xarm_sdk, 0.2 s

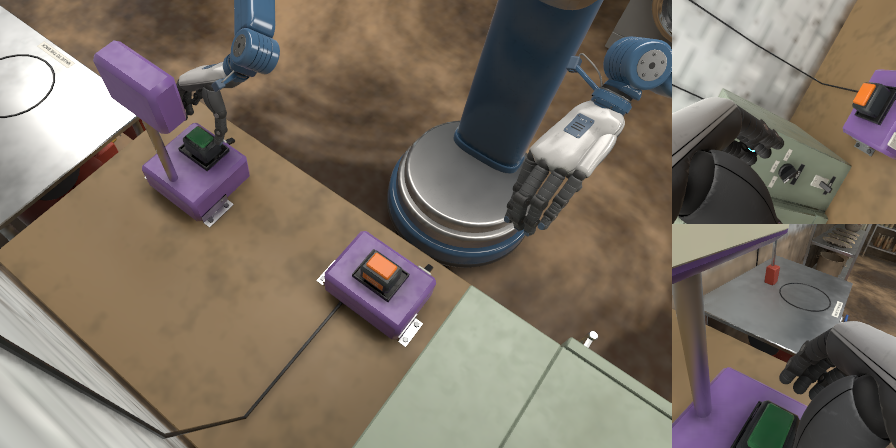R 854 -449 186, 36 4 -93, 11 -99 0, 102, tips 21 5 177, 30 129 178, 6 128 178, -18 128 172, -39 131 154. L 657 329 381, 21 26 -94, -93 34 -12, 136, tips 21 16 175, 30 -149 177, 6 -149 178, -18 -150 173, -40 -147 146. Camera 1336 354 1265, -39 -30 -87, -62 78 1
right.set_servo_cartesian([854.4, -449.1, 186.3, 180.0, -21.4, 6.3])
right.set_gripper_position(637)
right.move_thumb(21.4, 4.8, 176.6)
right.move_index(30.1, 128.7, 178.0)
right.move_middle(5.5, 127.9, 177.7)
right.move_ring(-18.2, 128.5, 172.1)
right.move_little(-39.1, 131.1, 153.5)
left.set_servo_cartesian([656.5, 328.6, 380.7, -172.8, 18.4, -107.7])
left.set_gripper_position(850)
left.move_thumb(21.5, 15.5, 175.3)
left.move_index(29.9, -148.5, 176.9)
left.move_middle(5.7, -149.1, 177.9)
left.move_ring(-17.7, -149.9, 172.6)
left.move_little(-39.8, -147.1, 145.8)

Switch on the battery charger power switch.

right.set_servo_cartesian([855.6, -449.1, 209.0, 180.0, -21.4, 6.3])
right.move_thumb(21.4, 5.1, 176.7)
right.move_index(30.2, 128.4, 178.0)
right.move_middle(5.5, 128.0, 178.4)
right.move_ring(-18.1, 128.7, 172.1)
right.move_little(-39.1, 130.6, 153.4)
left.set_servo_cartesian([655.2, 316.5, 337.0, -171.1, 26.9, -115.6])
